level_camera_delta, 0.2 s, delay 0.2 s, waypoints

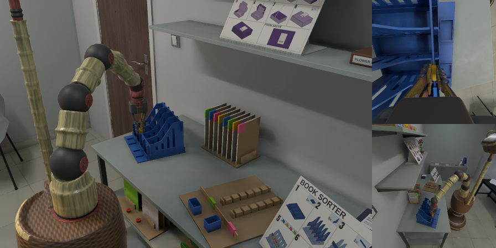R -263 833 1625, 0 100 0, -92 0 -38, 11. Base. Camera 917, 0 44 90, 100 1 0

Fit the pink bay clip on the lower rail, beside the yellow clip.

R500499500500500499515 B500500500
